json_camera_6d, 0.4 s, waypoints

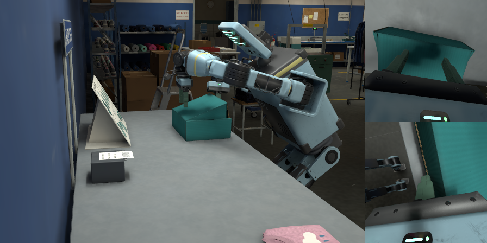R 179 -80 1986, -3 99 -15, -97 -7 -25, 0. L 5 -92 1858, 1 95 30, -22 -29 93, 80. Base. Camera 515, 0 -97 -24
{"right": {"position": [0.179, -0.080, 1.986], "rotation": [0.254, -0.143, -0.957, -0.967, -0.067, -0.247], "gripper": 0.000}, "left": {"position": [0.005, -0.092, 1.858], "rotation": [-0.976, 0.078, -0.204, -0.218, -0.288, 0.932], "gripper": 0.080}, "base": [0.000, 0.000, 0.000]}

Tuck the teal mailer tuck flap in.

{"right": {"position": [0.178, -0.080, 1.986], "rotation": [0.254, -0.143, -0.957, -0.967, -0.068, -0.247], "gripper": 0.000}, "left": {"position": [0.055, -0.101, 1.856], "rotation": [-0.973, 0.046, -0.225, -0.228, -0.301, 0.926], "gripper": 0.081}, "base": [0.000, 0.000, 0.000]}
